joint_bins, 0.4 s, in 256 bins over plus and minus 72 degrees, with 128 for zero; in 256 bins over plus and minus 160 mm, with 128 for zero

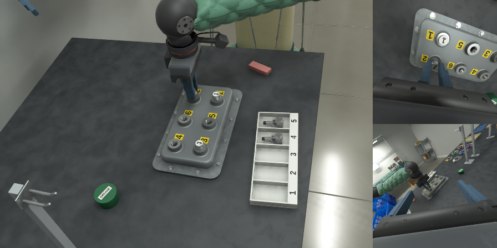R joints 18 23 2 103 -96 71 -34, 813 -272 286, 47 84 -27, 80 -54 -27, 110. L joints 46 18 -53 80 -135 98 141, 846 59 67, 0 0 -100, 99 13 0, 18. Torso joints 837. Camera 1469 387 718, -58 -34 -74, -35 92 -15

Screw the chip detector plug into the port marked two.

128 128 128 128 128 128 128 255 136 133 114 128 139 120 49 0 128
